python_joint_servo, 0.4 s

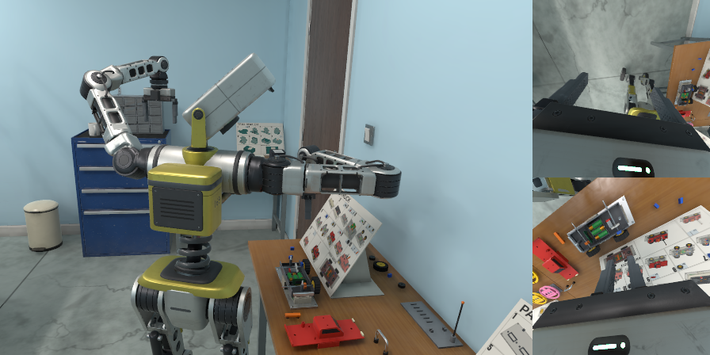R joints 92 87 -86 142 -87 95 139, 267 -303 248, 1 -5 -100, 99 10 0, 23. L joints -23 141 40 78 134 -103 21, 420 312 518, 0 0 -100, 0 -100 0, 110. Torso joints 461. Base. Camera -975 -392 721, 94 18 -27, 20 -98 4
right.servo_j([1.608, 1.518, -1.509, 2.481, -1.524, 1.663, 2.432])
right.gripper.move(0.023)
left.servo_j([-0.398, 2.456, 0.698, 1.363, 2.346, -1.796, 0.375])
left.gripper.move(0.110)
torso.move(0.461)
base.move(0.000, 0.000, 0.000)

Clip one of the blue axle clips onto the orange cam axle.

right.servo_j([1.727, 1.468, -1.354, 2.247, -1.376, 1.913, 2.421])
left.servo_j([-0.399, 2.457, 0.699, 1.362, 2.346, -1.796, 0.375])
